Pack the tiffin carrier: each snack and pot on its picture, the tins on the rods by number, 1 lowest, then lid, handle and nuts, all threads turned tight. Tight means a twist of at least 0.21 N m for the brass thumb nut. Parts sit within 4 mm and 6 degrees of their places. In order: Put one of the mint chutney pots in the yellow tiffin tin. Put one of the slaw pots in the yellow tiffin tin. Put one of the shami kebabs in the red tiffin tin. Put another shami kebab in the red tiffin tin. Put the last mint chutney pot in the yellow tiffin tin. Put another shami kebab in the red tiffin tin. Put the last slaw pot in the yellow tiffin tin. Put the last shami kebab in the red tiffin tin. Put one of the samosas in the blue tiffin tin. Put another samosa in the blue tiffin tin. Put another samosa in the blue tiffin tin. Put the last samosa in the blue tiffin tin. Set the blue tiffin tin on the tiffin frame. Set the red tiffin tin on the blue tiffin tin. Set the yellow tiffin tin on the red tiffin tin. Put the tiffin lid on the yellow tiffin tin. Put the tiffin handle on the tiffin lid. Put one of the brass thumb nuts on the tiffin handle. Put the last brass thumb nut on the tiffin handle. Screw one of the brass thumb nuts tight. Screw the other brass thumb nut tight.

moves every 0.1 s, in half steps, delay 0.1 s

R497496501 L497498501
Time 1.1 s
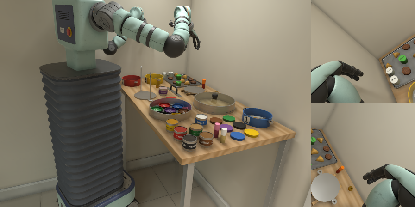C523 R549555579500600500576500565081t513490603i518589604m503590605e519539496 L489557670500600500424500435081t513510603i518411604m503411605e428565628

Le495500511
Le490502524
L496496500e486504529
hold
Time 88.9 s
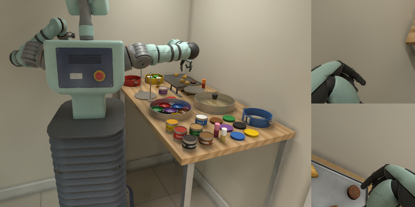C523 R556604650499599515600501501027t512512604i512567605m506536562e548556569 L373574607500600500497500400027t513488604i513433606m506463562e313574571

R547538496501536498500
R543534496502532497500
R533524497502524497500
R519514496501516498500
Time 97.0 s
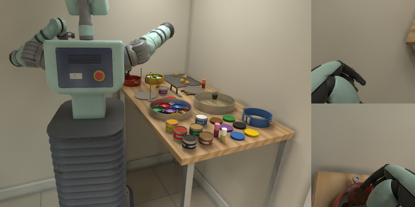C523 R452611642483598506533500594022t513515604i513563605m506536557e516533598 L373574607500600500497500400027t513488604i513433606m506463562e313574571

hold
R499514497
R499532497
R499542497
R499544497
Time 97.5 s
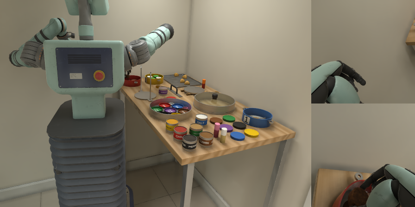C523 R452615642483598506533500594022t513515604i513563605m506536557e515536599 L373574607500600500497500400027t513488604i513433606m506463562e313574571

R499534497
R501522498
hold
hold
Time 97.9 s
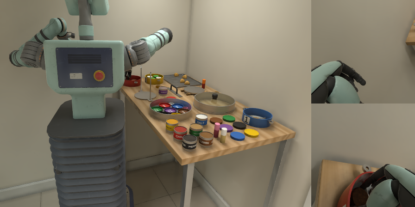C523 R452623642483598506533500594022t513515604i513563605m506536557e514541601 L373574607500600500497500400027t513488604i513433606m506463562e313574571

hold
R501498498t500503500i500497500
Rt500501500i500499500
Rt500499500i500501500
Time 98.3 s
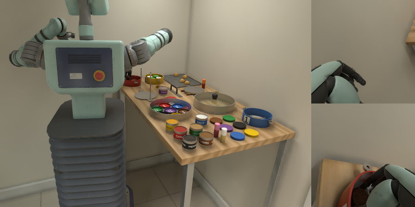C523 R452623642483598506533500594022t513515604i512563605m506536557e514541601 L373574607500600500497500400027t513488604i513433606m506463562e313574571

Rt500498500i500502500
Rt500498500i500502500
Rt500498500i500502500
Ri500502500m500500501
Rm500500503
R499488497m500500504
R499474497t500499500m500500504
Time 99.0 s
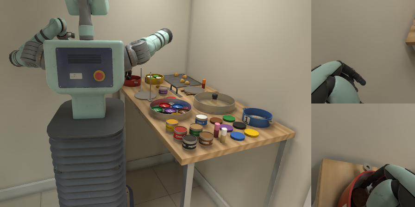C523 R452623642483598506533500594027t512512604i512567605m506536558e514542601 L373574607500600500497500400027t513488604i513433606m506463562e313574571

R502454497e504466490
R506434499501502498500m500500502e506458487
R523432500499506494500e513460480
R550446503496512491500
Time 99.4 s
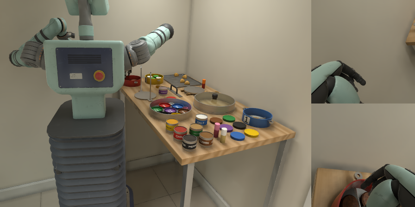C523 R453613642484599506534500594027t512512604i512567605m506536562e515535599 L373574607500600500497500400027t513488604i513433606m506463562e313573571

R571456507496518488500
R588470506492524486500
R596476508491526485500
R600484511491526485500
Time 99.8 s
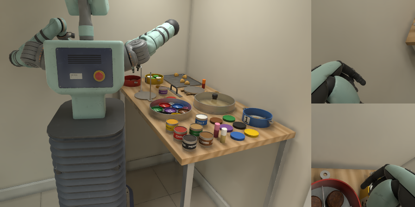C523 R471604644494600503548500588027t512512604i512567605m506536562e522529592 L373574607500600500497500400027t513488604i513433606m506463562e313574571

R600490511491526485500
R601494509489526484500
R602496510489526484500e512500489
R601498512489526484500e508496491
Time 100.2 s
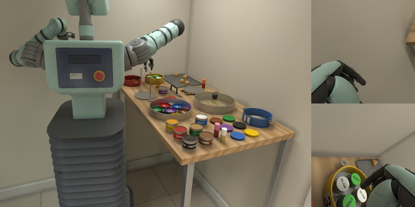C523 R493603646505600495564501577027t512512604i512567605m506536562e528528587 L373574607500600500497500400027t513488604i513433606m506463562e313574571

R600498511488526485500e509504494
R600498511487526487500e504510500
R601500512487526487500
R602502510487526487500
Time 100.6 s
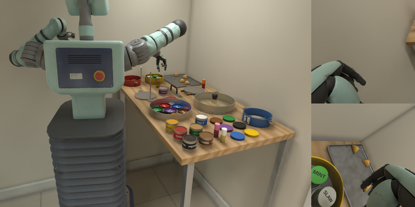C523 R516603649513598483578501562027t512512604i512567605m506536562e531529584 L373574607500600500497500400027t513488604i513433606m506463562e313574571

R601510509486526489500
R595522510488524490500
R588534510488522490500
R579540510488520493500
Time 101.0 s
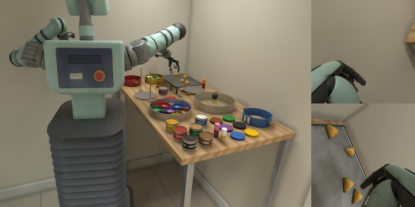C523 R536606651515595471588501548027t512512604i512567605m506536562e531533586 L373574607500600500497500400027t513488604i513433606m506463562e313573571

R562538506492516495500
R541530502496510495500
R521516501498504496500
R506504499
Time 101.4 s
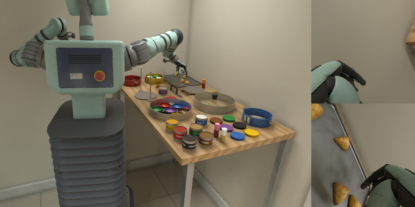C523 R551615652515591462593500536027t512512604i512567605m506536562e528541592 L373574607500600500497500400027t513488604i513433606m506463562e313573571

hold
hold
hold
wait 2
R497496498
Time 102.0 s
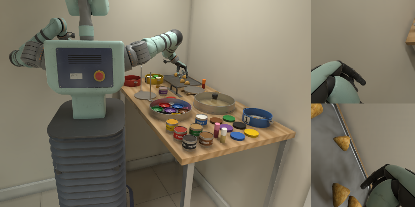C523 R551615652515591462593500536027t512512604i512567605m506536562e527542592 L373574607500600500497500400027t513488604i513433606m506463562e313573571

hold
hold
hold
R498506496t500497500i500503500
R498516496502502501500
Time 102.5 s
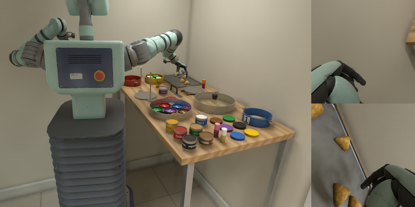C523 R551615652515591462593500536027t512512604i512567605m506536562e527542592 L373574607500600500497500400027t513488604i513433606m506463562e313573571

R498524499
R498528499
R498524496
R498514496
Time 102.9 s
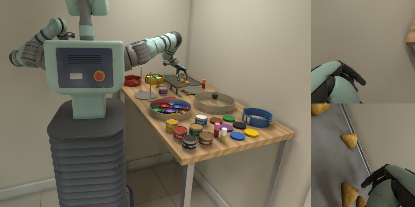C523 R550621653514591462594500535031t512509604i512569605m506536562e526545594 L373574607500600500497500400027t513488604i513433606m506463562e313573571

hold
R499498497
hold
hold
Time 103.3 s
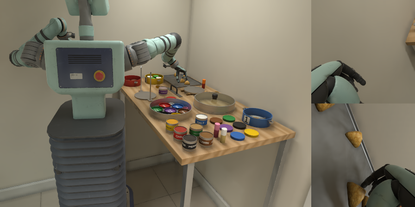C523 R550624652514592462594500535031t512509604i512569605m506536562e526546594 L373574607500600500497500400027t513488604i513433606m506463562e313573571

Rt500504500i500497500
Rt500506500i500495500
hold
Rt500505500i500495500
Rt500504500i500495500
Rt500499500i500499500
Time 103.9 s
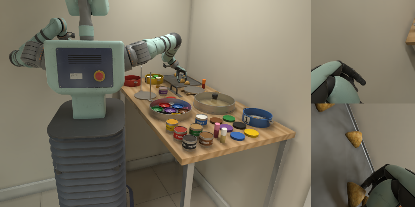C523 R550624652514592462594500535024t512514604i512565605m506536562e526546594 L373574607500600500497500400027t513488604i513433606m506463562e313573571

Rt501503499i501496499m500500499
Rt501505499i501495499m500500497
R498494499t501507499i501494499
R498486499m500500497
R498476496t500506500m500500497
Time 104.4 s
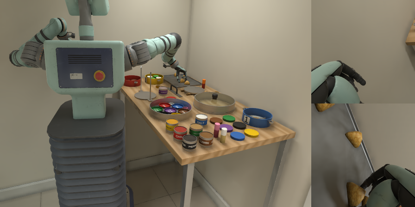C523 R550624653514591462594500535022t513515604i513563605m506536560e526546594 L373574607500600500497500400027t513488604i513433606m506463562e313573571

R498462496e498478496
R499448497m500500498
R499432497
R499426497
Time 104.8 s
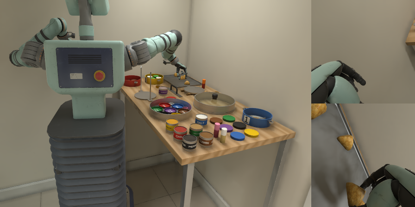C523 R550618653514592462594500535022t513516605i513563605m506536557e527542593 L373574607500600500497500400027t513488604i513433606m506463562e313573571

R499430497
R498440496
R498456496
R498472499
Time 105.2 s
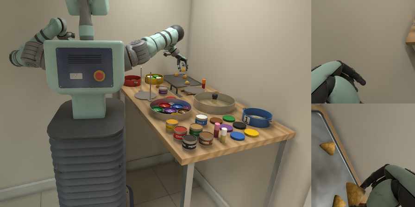C523 R551603652514592463594500535021t513516605i513563605m506536556e529535589 L373574607500600500497500400027t513488604i513433606m506463562e313573571

R499486497
hold
R499496497
hold
hold
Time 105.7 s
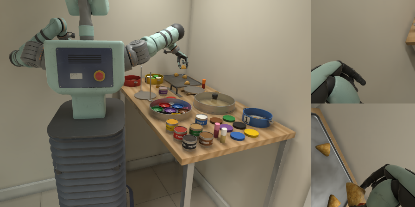C523 R550599652514592462594500535021t513516605i513563605m506536556e529534589 L373574607500600500497500400027t513488604i513433606m506463562e313573571

B495498494
B487496482
B478493470
B470491459
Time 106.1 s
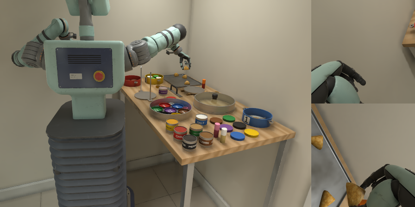C523 R557599645513591461595500532021t513516605i513563605m506536556e532534584 L377574607501600500493500400027t513488604i513433606m506463562e316573571

B462489449
R501496494 B456487440
B451486433
B448486429
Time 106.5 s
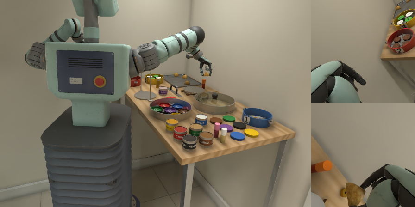C523 R586599603506592460599500516021t513516605i513563605m506536556e550534550 L403574595500600500477500403027t513488604i513433606m506463562e333573572

B445485426
B445485425
B446486426
B448486430
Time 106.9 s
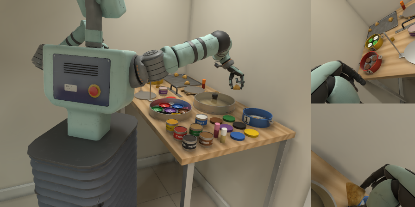C523 R610599549498592460600500496021t513516605i513563605m506536556e565534499 L429574577500600500458500409027t513488604i513433606m506463562e360573567

B453487436
B459488443
B466490453
B473492464
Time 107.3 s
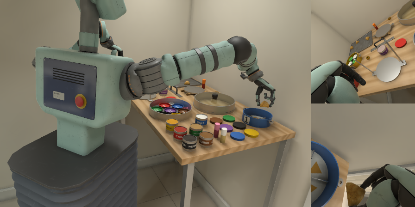C523 R623599485489592461597500474021t513516605i513563605m506536556e569534451 L453573552500600500439500421027t513488604i513433606m506463562e381574559

R498496503498500499500 B482494475
B491497487
hold
hold
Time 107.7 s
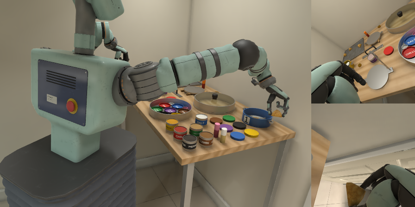C523 R625599465487591462595500468021t513516605i513563605m506536556e567534432 L459573543500600500434500425027t513488604i513433606m506463562e390574554

hold
hold
hold
hold
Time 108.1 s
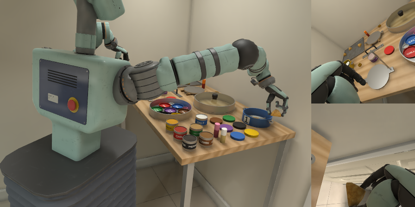C523 R625599467487591461595500468021t513516605i513563605m506536556e567534431 L459574545500600500434500425027t513488604i513433606m506463562e390573554

hold
hold
R499496506500494500500
R499496509500486500500
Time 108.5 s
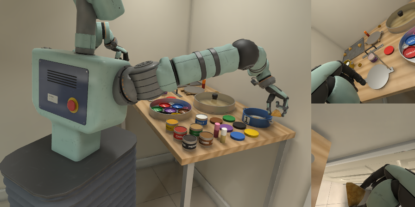C523 R625599467487591461595500468021t513516605i513563605m506536556e567534431 L459574544500600500434500425027t513488604i513433606m506463562e390574554

R500498514500476500500
R502500523500468500500
R504500528501464498500
R505500529501464498500
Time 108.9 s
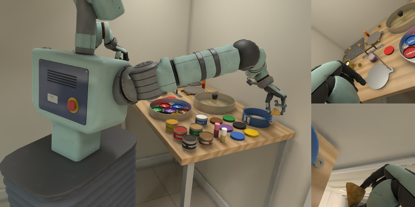C523 R626599471495591459599500488021t513516605i513563605m506536556e568534430 L459574544500600500434500425027t513488604i513433606m506463562e390573554

R505500529500462500500
R504500528500462500500
R504500528502462501500
R502502527502462501500
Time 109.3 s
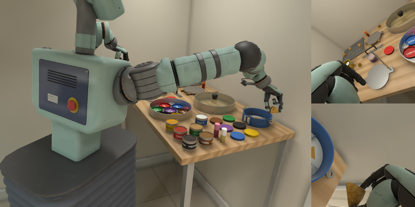C523 R628600477506591459599500514021t513516605i513563605m506536556e568535428 L459574544500600500434500425027t513488604i513433606m506463562e390573554

R504500528501462498500
R505500527501464498500
R505502527500464500500
R504502528500462500500
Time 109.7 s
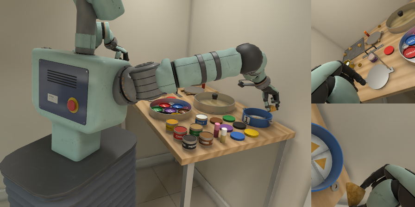C523 R630601485518591463590500544021t513516605i513563605m506536556e569537426 L459574544500600500434500425027t513488604i513433606m506463562e390573554

R504506528503462499500e502508501
R505510527502462501500e501508506
R505510527500462500500
R505510527501462498500
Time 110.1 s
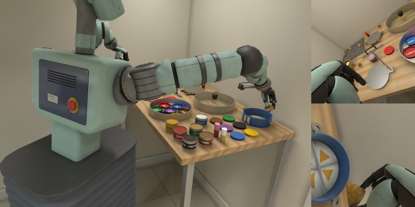C523 R631603490527591469575500566021t513516605i513563605m506536556e569538426 L459574544500600500434500425027t513488604i513433606m506463562e390573554

R505510527503462499500
R505510527502464501500
R506512525500464500500
R504514524500466500500
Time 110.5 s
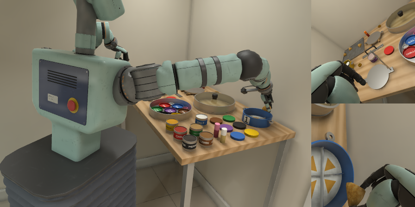C523 R634607498535592480551500586021t513516605i513563605m506536556e570542427 L459574544500600500434500425027t513488604i513433606m506463562e390573554

R504516517501476498500
R501516510501484498500
R498510503
hold
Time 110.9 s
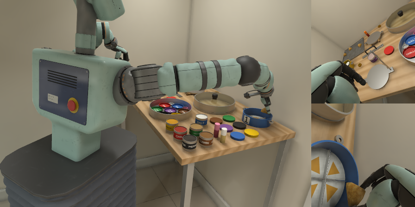C523 R635611502538591486536500593021t513516605i513563605m506536556e570546429 L459574544500600500434500425027t513488604i513433606m506463562e390573554

hold
hold
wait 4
R495512497500498500500
R496528495
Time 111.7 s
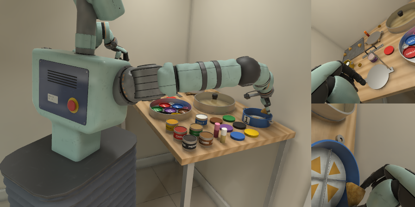C523 R635611502538591486536500593021t513516605i513563605m506536556e570547429 L459574544500600500434500425027t513488604i513433606m506463562e390573554

R498538496498498499500
R498542499
R496534500
R496520500
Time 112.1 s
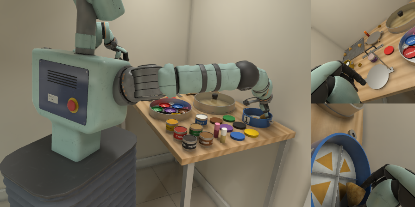C523 R635620501538591486534500594021t513516605i513563605m506536556e570551431 L459574544500600500434500425027t513488604i513433606m506463562e390573554

hold
R497498498
hold
hold
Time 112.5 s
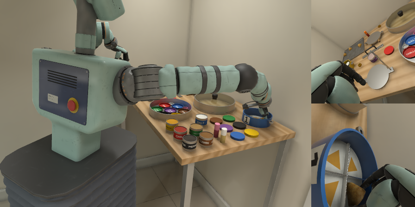C523 R635623501538591486534500594021t513516605i513563605m506536556e570553431 L459574544500600500434500425027t513488604i513433606m506463562e390573554

Rt501504499i500496500
Rt500501500i500499500
Rt500499500i500501500
Rt500498500i500501500
